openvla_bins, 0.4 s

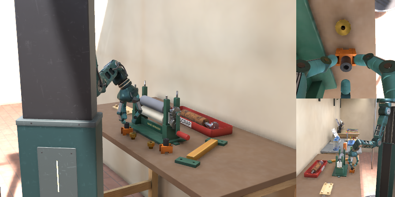R -93 95 1715, -3 95 30, -99 -8 15, 44, tips 0 -25 152, 22 13 153, -35 20 153. Base. Camera 574, 1 -97 -24

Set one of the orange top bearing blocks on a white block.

128 156 135 130 129 128 76 128 128 128 128 128 128 128 128 128 128 128 128
